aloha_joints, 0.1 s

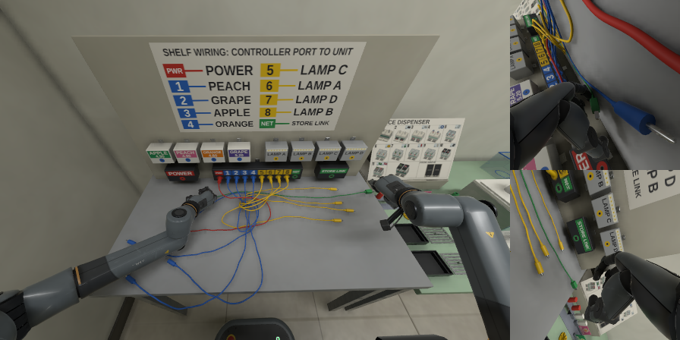R joints -19 38 28 121 -149 57 154, 482 -465 141, 27 -53 -81, 96 22 18, 16, tips 17 24 108, 26 68 109, 6 44 75, -13 40 67. L joints 16 56 -56 101 -34 -33 14, 595 224 24, 79 46 -40, -43 89 17, 41, tips 17 -7 117, 27 -86 119, 6 -44 75, -13 -40 67. Torso joints 702. Base. Camera 131 -3 621, 72 -2 -70, -3 -100 0
[0.282, 0.983, -0.986, 1.768, -0.598, -0.577, 0.238, 0.43, 0.017, -0.007, 0.117, 0.027, -0.086, 0.119, 0.006, -0.044, 0.075, -0.013, -0.040, 0.067, -0.332, 0.655, 0.484, 2.116, -2.593, 0.996, 2.694, 0.17, 0.017, 0.024, 0.108, 0.026, 0.068, 0.109, 0.006, 0.044, 0.075, -0.013, 0.040, 0.067, 0.702, 0.000, 0.000, 0.000]

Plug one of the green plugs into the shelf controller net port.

[0.245, 1.005, -0.981, 1.814, -0.616, -0.598, 0.240, 0.42, 0.017, -0.007, 0.117, 0.027, -0.086, 0.119, 0.006, -0.044, 0.074, -0.013, -0.040, 0.066, -0.332, 0.655, 0.484, 2.116, -2.593, 0.996, 2.694, 0.17, 0.017, 0.024, 0.108, 0.026, 0.068, 0.109, 0.006, 0.044, 0.074, -0.013, 0.041, 0.066, 0.702, 0.000, 0.000, 0.000]
